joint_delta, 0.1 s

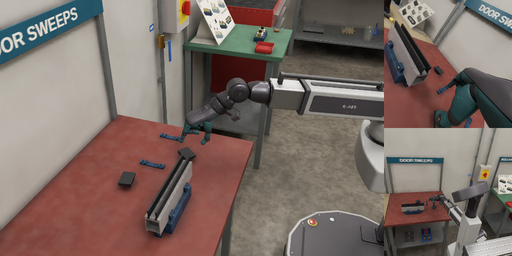R joints -19 96 83 8 -48 -10, 705 265 122, 18 10 -98, 88 43 21, 36, tips 15 11 122, 16 88 122, 6 36 87, -8 31 78, -18 32 70. Torso joints 582. Base. Camera 417 1191 834, 25 -79 -56, -95 -30 0

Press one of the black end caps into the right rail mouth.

R494487508443507401499t500498500i500495501m500500501r500500500l500500500
